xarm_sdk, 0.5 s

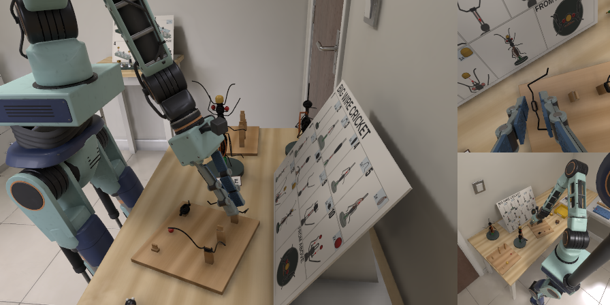R 457 -194 67, 44 -16 -88, -31 -95 1, 22. Base. Camera 532 -727 489, -12 86 -49, 99 12 -5
arm.set_servo_cartesian([457.4, -193.9, 67.0, 179.2, -28.1, -17.6])
arm.set_gripper_position(134)
base.move(0.0, 0.0, 0.0)

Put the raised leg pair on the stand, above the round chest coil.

arm.set_servo_cartesian([457.4, -193.2, 68.2, 179.4, -28.0, -17.7])
arm.set_gripper_position(0)
